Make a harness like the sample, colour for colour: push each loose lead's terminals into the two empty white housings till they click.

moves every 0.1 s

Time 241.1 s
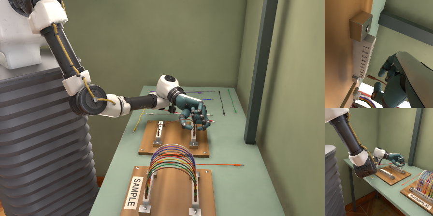C526 R526617441492536407600500491004t517533607i518561608m507543570r490541561l478539556e440591445

Rm500500502
Rm500500502
R499498501r500500502l501500501
Rr500501502
Rm500501501l500500501
R499498501l500499501
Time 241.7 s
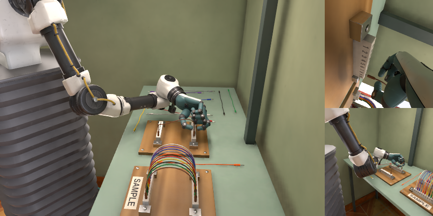C526 R526617441492536407600500491003t518534607i518561608m507544574r490540566l478540559e440591445

hold
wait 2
Rt500504500i501495500
hold
Ri501495500
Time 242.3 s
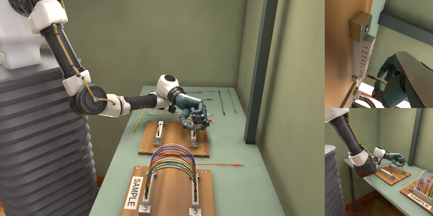C526 R526617441492536407600500491000t518537607i519557608m507544574r490540566l478539559e440591445

Rt500502500i500495500
Ri500495500
Rt500502500
Rt500504500i501495499
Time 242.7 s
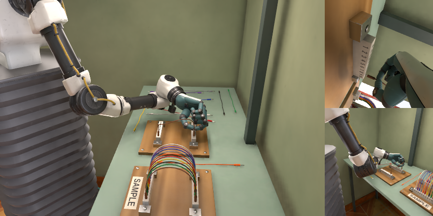C526 R526617441492536407600500491000t518539607i519552609m507544574r490540566l478539559e440591445

Ri501495498
Rt500505499
R499499501500500499500t500505497i501495497
R499500501t502514490i503487490m500500498r500500498l501500498
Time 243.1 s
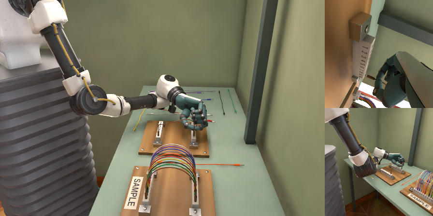C526 R526617441492536407600500491000t518540608i519552609m507544574r490540566l478539559e440591445

R499501500t504522483i505479482m500500497r500500497
R499503500t504525480i506477479m500500497r500500497l501501497
R499505500m500500497r500500497
R499507500i506478480m500500497r500500497l501500498
